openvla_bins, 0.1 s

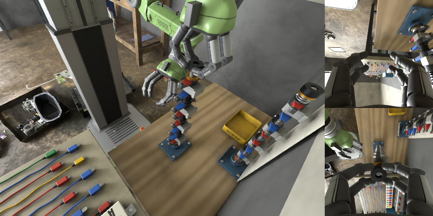R 74 -88 342, -5 66 75, 64 59 -48, 14, tips 18 -16 130, 18 14 130, -18 14 129, -18 -14 130. L -28 -37 557, -49 85 21, 74 53 -41, 50, tips 19 33 147, 18 -33 147, -18 -33 147, -18 33 147. Base. Camera 1285, 5 -66 -75

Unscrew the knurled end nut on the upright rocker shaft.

129 128 128 130 99 95 0 128 128 128 128 128 128 128 128 128 128 128 128 128 128 128 128 128 128 100 128 128 128 128 128 128 128 128 128 128 128 128 128 128 128
